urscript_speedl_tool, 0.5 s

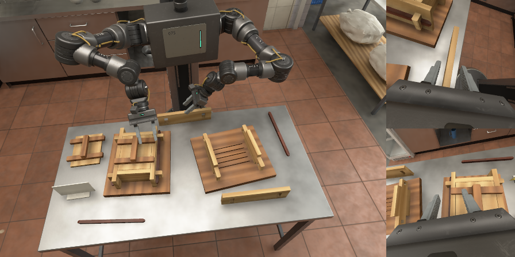R -216 847 581, 17 71 -69, -97 0 -23, 53. L -64 939 834, -67 74 -10, -14 0 99, 47. Base. Camera 1849, -3 80 60, 100 3 0

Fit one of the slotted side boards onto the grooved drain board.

speedl(in_tool([0.000, 0.000, 0.000, 0.00, 0.00, 0.00]), a=5) # right
rq_move(133) # right
speedl(in_tool([-0.026, 0.000, 0.060, 0.00, 0.00, 0.00]), a=5) # left
rq_move(147) # left
set_base([0.000, 0.000, 0.000])
